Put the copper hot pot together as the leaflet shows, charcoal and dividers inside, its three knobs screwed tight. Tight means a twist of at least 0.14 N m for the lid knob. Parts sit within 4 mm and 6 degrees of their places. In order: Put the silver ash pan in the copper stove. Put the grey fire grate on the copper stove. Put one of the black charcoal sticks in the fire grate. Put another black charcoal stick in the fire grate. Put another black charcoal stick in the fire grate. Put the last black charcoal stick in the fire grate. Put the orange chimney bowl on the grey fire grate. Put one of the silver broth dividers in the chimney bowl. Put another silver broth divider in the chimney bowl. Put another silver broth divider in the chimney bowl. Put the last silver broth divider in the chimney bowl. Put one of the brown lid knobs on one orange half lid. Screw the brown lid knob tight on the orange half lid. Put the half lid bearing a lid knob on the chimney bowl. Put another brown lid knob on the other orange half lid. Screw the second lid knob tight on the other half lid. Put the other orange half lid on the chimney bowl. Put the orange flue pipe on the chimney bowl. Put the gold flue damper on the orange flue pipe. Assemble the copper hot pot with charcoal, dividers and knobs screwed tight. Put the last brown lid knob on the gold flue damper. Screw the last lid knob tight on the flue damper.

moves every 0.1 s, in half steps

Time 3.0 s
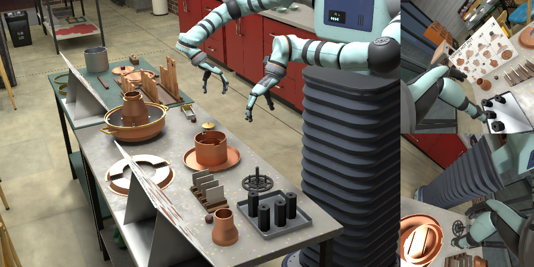C526 R501664677495597478597500477058t513504605i518575606m503575605e526601740 L533648582500600500578500562081t513510603i518411604m503411605e608599548

R502496499 L502498499 B497491496
B493479491
B490466486
B487455481
B484448478
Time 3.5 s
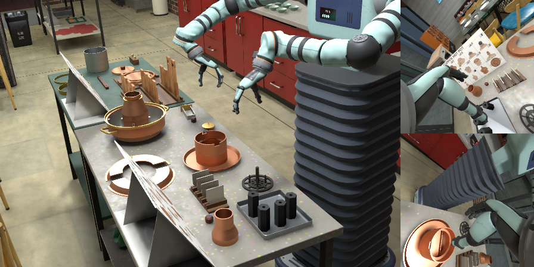C526 R496664699494598479596500472058t513504605i518575606m503575605e525601758 L523648603500600500582500558081t513510603i518411604m503411605e598599563

B483445477
B483445477
B485449479
B487458482
B490468486
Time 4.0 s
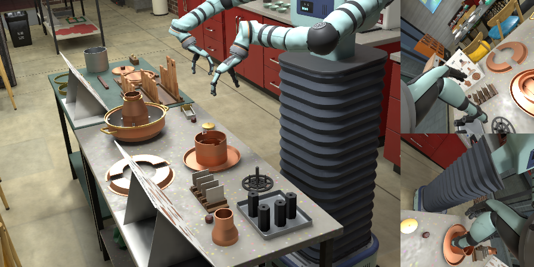C526 R489664738492597479594500465058t513504605i518575606m503575605e523601794 L509648640500600499586500551081t513510603i518411604m503411605e581599592

B494480492
B498491496
B501491496
B504480493
B505468488
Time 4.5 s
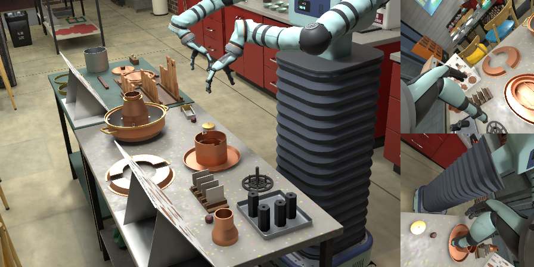C526 R487663745491598480593501462058t513504605i518575606m503575605e522601804 L504648646500600501587500549081t513510603i518411604m503411605e574599602

B506458484
B507450481
B508445479
B508444479
B507446480
